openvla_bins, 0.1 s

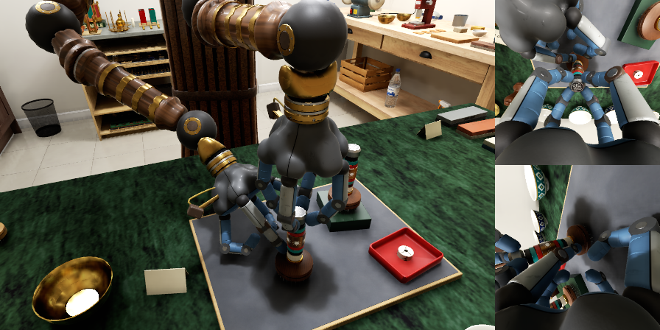R 64 153 608, 60 79 -13, 15 5 99, 16, tips 0 -1 179, 35 0 132, 0 34 132, -34 0 132. L 85 82 532, 3 84 55, 43 -50 75, 26, tips 0 23 177, 24 0 177, 0 -23 177, -22 0 176. Base. Camera 527, -3 -83 -55

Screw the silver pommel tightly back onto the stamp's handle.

128 128 128 128 128 128 16 128 128 128 128 128 128 128 128 128 128 128 128 128 128 128 129 159 148 15 128 128 128 128 128 128 128 128 128 128 128 128 128 128 128
